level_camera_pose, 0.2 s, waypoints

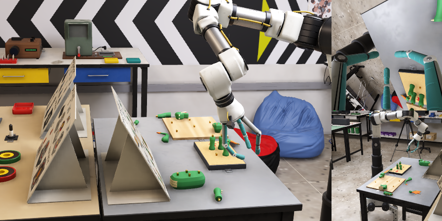R 287 578 1472, 46 86 21, -73 24 63, 43, tips 0 -28 200, 24 14 200, -24 14 199. Base. Camera 709, 1 29 96, 100 -3 0
R572645618546586521427524563043t500500500i500500500m500500500 B500500500

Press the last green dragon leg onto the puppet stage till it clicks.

R571645617544587523422525557043
